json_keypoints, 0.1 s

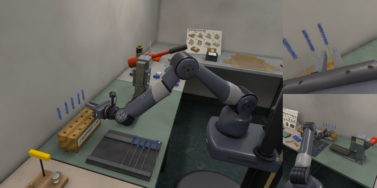R 774 166 129, 94 -34 -8, -34 -94 -3, 18. Base. Camera 330 963 660, 20 -87 -46, -96 -26 6
{"arm": {"points": [661.6, 206.4, 138.7, 780.6, 183.7, 129.2, 767.8, 148.3, 128.1]}, "base": [0.0, 0.0, 0.000]}

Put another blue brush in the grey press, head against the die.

{"arm": {"points": [642.4, 222.2, 149.2, 758.0, 191.2, 128.4, 742.1, 157.2, 124.6]}, "base": [0.0, 0.1, 0.000]}
